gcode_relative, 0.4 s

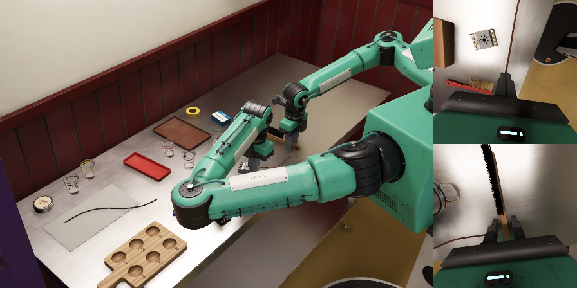R 527 46 12, 0 -1 -100, 29 -96 0, 30. L 419 298 81, 0 1 -100, -95 -31 0, 1. Base. Camera -481 1002 1038, 68 -43 -60, -53 -85 0

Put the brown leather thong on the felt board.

T1 G91 G1 X0.3 Y0.1 Z37.7
T2 G91 G1 X4.0 Y-12.0 Z79.6 A1.3 B-1.0 C6.2 S0.0
